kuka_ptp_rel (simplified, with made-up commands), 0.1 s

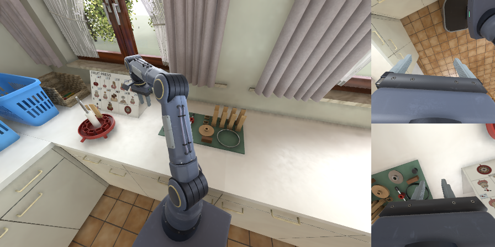R joints 26 28 1 56 -18 88 -115, 485 -507 217, 0 1 -100, 100 -2 0, 42. L joints -17 21 12 59 -23 109 -82, 450 162 384, -1 0 -100, -97 26 1, 110. Torso joints 583. Base. Head -64 46. Camera 8 -74 663, 30 -62 -72, -90 -44 0

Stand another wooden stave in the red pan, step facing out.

R: PTP_REL {A1 1.11, A2 -1.63, A3 -2.13, A4 2.03, A5 1.41, A6 -1.32, A7 8.52}
